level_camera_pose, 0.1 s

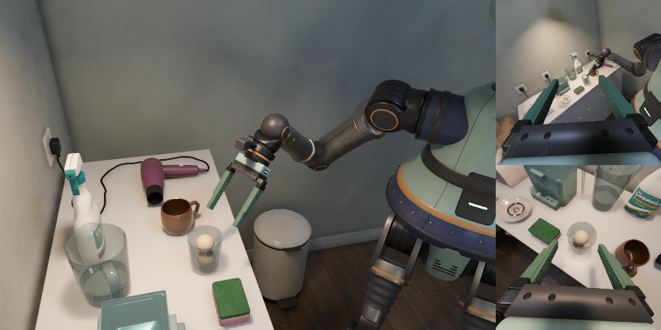R -36 593 718, -49 71 -51, -70 3 72, 80. L 463 302 468, -92 14 37, 39 16 91, 80. Camera 729, 2 54 84, 100 -3 0
R491648429451571449430503572080 L616576367408514537539516591080

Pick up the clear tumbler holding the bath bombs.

R490653431449572454433500574080
